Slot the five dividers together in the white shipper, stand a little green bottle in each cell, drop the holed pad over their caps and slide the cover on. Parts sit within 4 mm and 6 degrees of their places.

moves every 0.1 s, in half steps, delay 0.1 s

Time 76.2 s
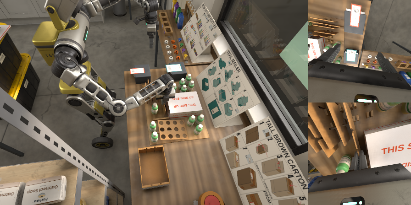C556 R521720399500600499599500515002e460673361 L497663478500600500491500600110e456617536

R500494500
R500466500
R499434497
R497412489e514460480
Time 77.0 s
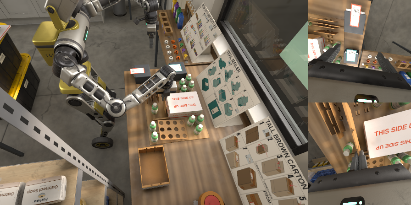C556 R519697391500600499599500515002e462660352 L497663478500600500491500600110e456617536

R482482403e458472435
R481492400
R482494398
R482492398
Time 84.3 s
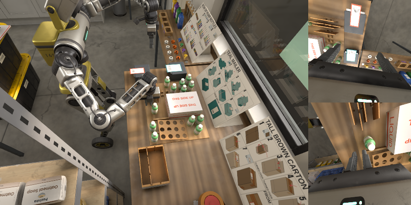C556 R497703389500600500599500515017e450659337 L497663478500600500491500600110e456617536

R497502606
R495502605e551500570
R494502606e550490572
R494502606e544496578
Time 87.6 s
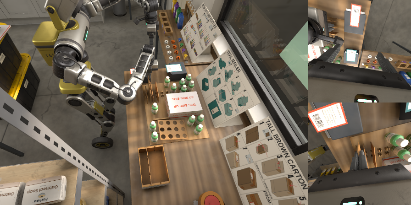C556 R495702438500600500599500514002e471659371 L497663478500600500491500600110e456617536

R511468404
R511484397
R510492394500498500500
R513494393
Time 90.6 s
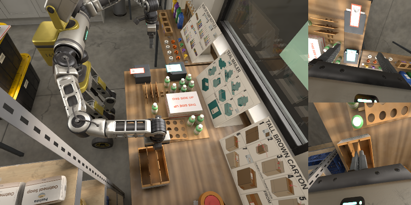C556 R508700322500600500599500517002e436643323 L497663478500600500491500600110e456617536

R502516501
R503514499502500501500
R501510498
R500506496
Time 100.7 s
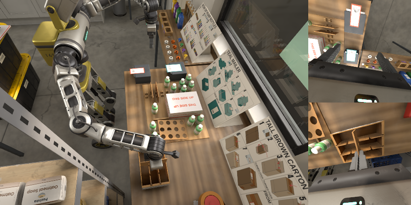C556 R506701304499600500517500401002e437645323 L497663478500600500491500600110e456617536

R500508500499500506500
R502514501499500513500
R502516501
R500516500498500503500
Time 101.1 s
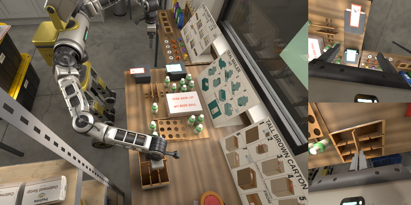C556 R506702304495600500517501401002e440646325 L497663477500600500491500600110e456617536

R500510500
R504504500
R504504500500500496500
R500508500502500492500
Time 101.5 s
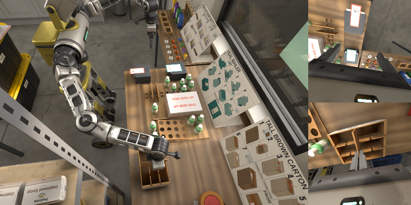C556 R507704304493600499517500401002e442647326 L497663477500600500491500600110e456617536

R494510499503500490500
R496512500501500491500
R497520501501500494500
R498526499501500498500
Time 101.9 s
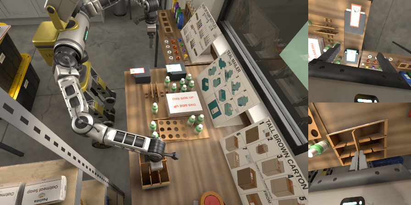C556 R506707304499600500517500401002e437647324 L497663477500600500491500600110e456617536

R498528499
R500530500
R500532500
R500532500
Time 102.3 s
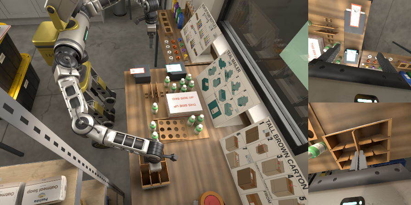C556 R506713304500600500517500401002e437649324 L497663478500600500491500600110e456617536

R500534500
R500532500
R500520500
hold
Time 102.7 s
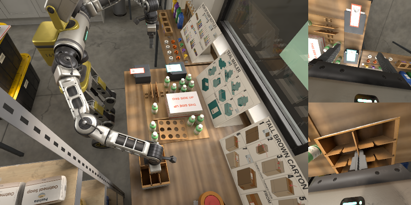C556 R506720304500600500517500401002e438652326 L497663478500600500491500600110e456617536

hold
R500500500500500500512
hold
hold
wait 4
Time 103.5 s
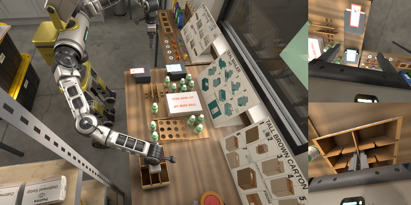C556 R506721304500600500517500401014e438652326 L497663478500600500491500600110e456617536

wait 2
R500494500
R500486500
R500472500
R500460500
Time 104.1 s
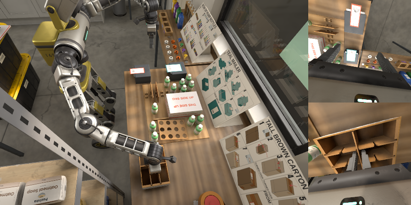C556 R506719304500600500517500401014e438651325 L497663478500600500491500600110e456617536

R500454500
R500452507500498500500
R499450532501484498500
R499450563501470494500
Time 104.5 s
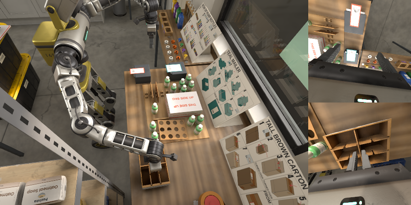C556 R506710305500600500517500402014e436648324 L497663478500600500491500600110e456617536

R498466588501462494500
R497488601503462495500
R497500606505462496500
R497502606505462496503
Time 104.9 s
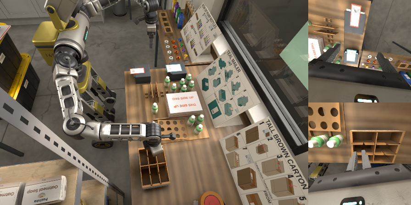C556 R506702322505600502542499409014e431645321 L497663478500600500491500600110e456617536

R499502607505460496500
R499504607505460496500
R497504606505462496500e518504509
R495502605506462494500e523506512
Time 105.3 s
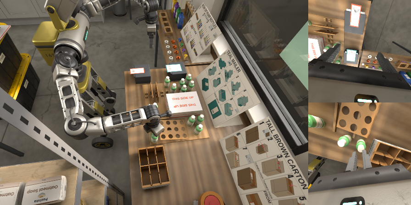C556 R505703346507600506567500426017e432647322 L497663478500600500491500600110e456617536

R497500606508462495500
R497502606507462497500
R497502606507462497500
R496502607507462497503
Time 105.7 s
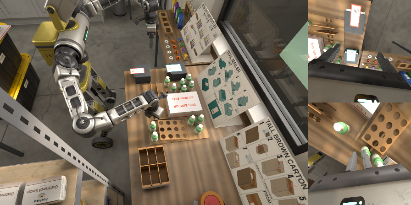C556 R504703369508599512585500448017e438649325 L497663477500600500491500600110e456617536

R494502606505462499500
R495502605505462499500
R495502605508462498500
R494502606507460500500
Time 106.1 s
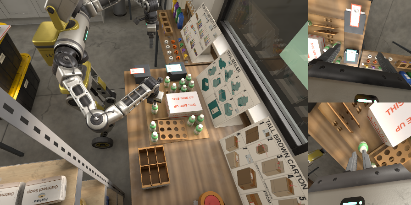C556 R503704392505598518597500475017e448655333 L497663478500600500491500600110e456617536

R494506606507462500500
R496508600507464500500
R496514580505470499500
R497518555503478499500
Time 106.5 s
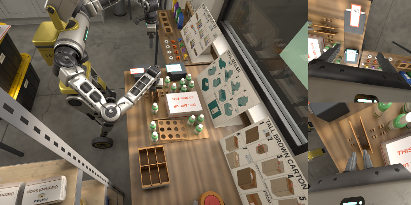C556 R502705415499597524600500504020e458659346 L497663478500600500491500600110e456617536

R497516528503488499500
R499508509503494499500
R500504500
hold
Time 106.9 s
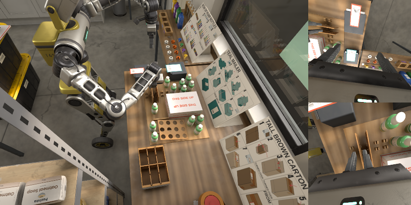C556 R502708423496597525599500515020e461661351 L497663478500600500491500600110e456617536

hold
hold
R497516501
R497534501499502502500
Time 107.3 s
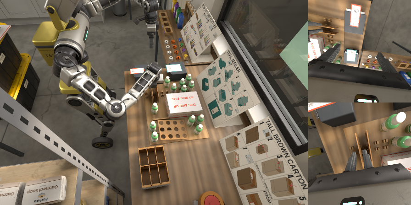C556 R502708423496597526599500515020e461662351 L497663478500600500491500600110e456617536

R497542501
R497540501
R500530500
R500518500
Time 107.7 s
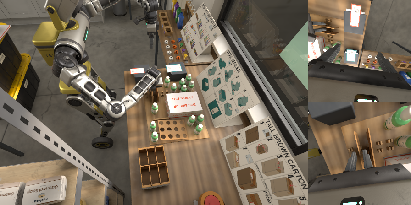C556 R501717423496597525599501515020e460665352 L497663478500600500491500600110e456617536

R500510500
R500506500500500500480
hold
hold
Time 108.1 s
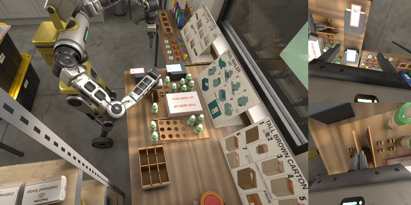C556 R501719423496597525599501515002e459666352 L497663478500600500491500600110e456617536

hold
R499494502
R500466500
R499434497500502500500
R501412487500518500500
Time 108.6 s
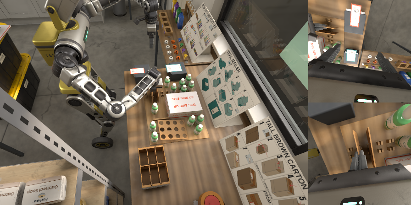C556 R502716423496597525599500515002e460665352 L497663478500600500491500600110e456617536

R503408472500534500500
R504422447500540500500
R504444420500542500500
R504468404502542501500
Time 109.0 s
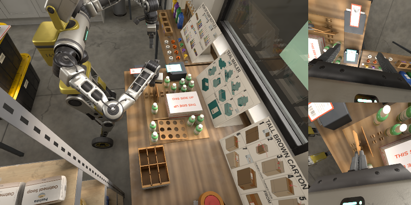C556 R502698416502597525600500494002e459657345 L497663478500600500491500600110e456617536

R504486397502542501500
R503492394499542502500
R503492394497542501500
R503494394500540500500
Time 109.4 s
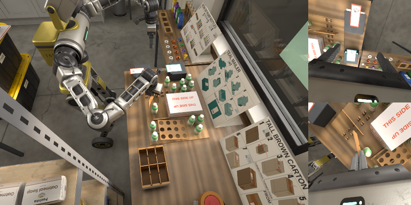C556 R503693394509597524593500462002e447652331 L497663477500600500491500600110e456617536

R503494394500540500500
R504494393498542499500
R504494393498542499500
R504494393500542500500
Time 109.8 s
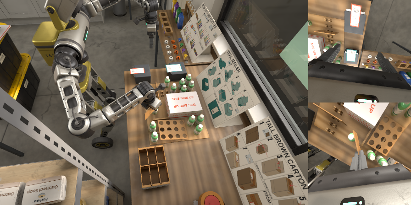C556 R503691371517597520576500435002e433646322 L497663477500600500491500600110e456617536

R503494394500542500500
R501494393500542500500
R502494392498542499500
R502496392498542499500
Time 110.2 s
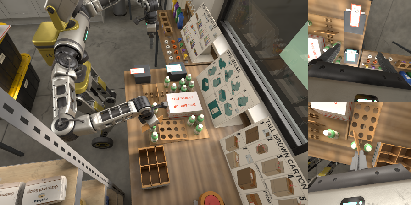C556 R504690347522597514552500414002e423640317 L497663478500600500491500600110e456617536

R503500394499540502500
R503514399500536500500
R502530408498530499500
R499542436498518499500
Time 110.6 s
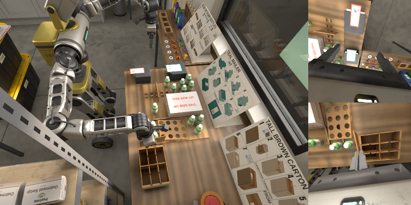C556 R504691324525597507524500403002e419637316 L497663478500600500491500600110e456617536

R500546469
R499534490
R500516500
R500504500
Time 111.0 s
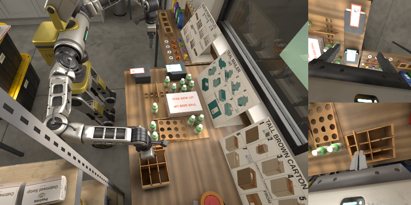C556 R504699315526597504516500401002e418638316 L497663478500600500491500600110e456617536

hold
hold
hold
R503508502499500509500
R507516504500498516500
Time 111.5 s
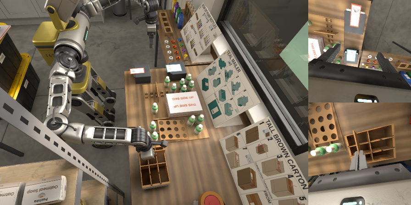C556 R504700315526597504516500401002e418638316 L497663478500600500491500600110e456617536

R508520502
R503516499498500503500
R501510498
R503504502
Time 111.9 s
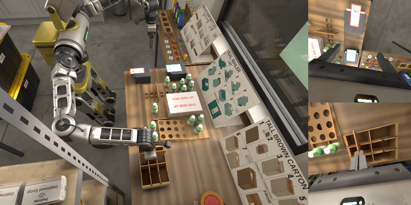C556 R505703315518598503517500401002e423642318 L497663478500600500491500600110e456617536

R503506502502500497500
R500508500502500492500
R496508500502500489500
R494510499501500491500
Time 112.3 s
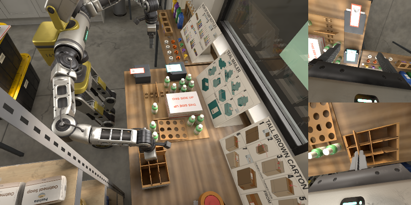C556 R506705316521598504517500401002e423642317 L497663478500600500491500600110e456617536

R496520500
R498528499501500498500
R500530500
R500528500
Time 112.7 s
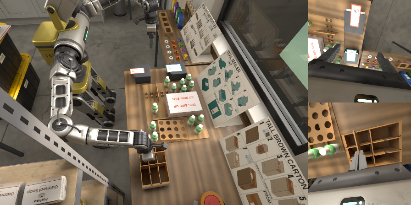C556 R505709315525597505517500401002e421641317 L497663478500600500491500600110e456617536

R500530500
R500534500
R500534500
R498532499
